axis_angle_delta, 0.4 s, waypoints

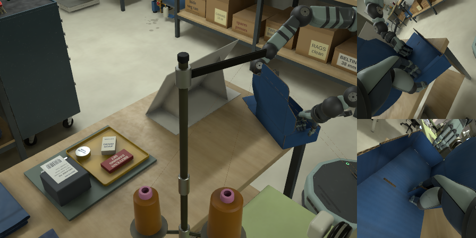R 569 -102 833, -7 2 -100, 12 99 1, 0, tips 12 33 103, 17 42 103, 3 44 103, -11 46 101. L 537 127 903, 1 0 -100, -10 100 0, 23, tips 13 -21 104, 18 -57 105, 3 -56 104, -11 -57 102. Base. Camera 1305 1029 1808, -23 -76 -61, -96 30 -1

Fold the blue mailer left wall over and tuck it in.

right position: -0.5 -0.3 -2.2; rotation: -0.52 0.85 0.03 1.3; thumb: 0.4 2.9 -1.7; index: -0.1 -1.5 -0.8; middle: 0.1 -0.6 -0.3; ring: 0.0 -0.3 -0.1
left position: 0.0 0.0 -2.1; rotation: 0.92 0.38 -0.08 0.6; gripper: 2.5; thumb: 0.0 0.0 0.0; index: 0.0 -0.2 0.1; middle: 0.0 -0.3 0.2; ring: 0.0 0.1 0.0
base: 0.0 0.0 0.0
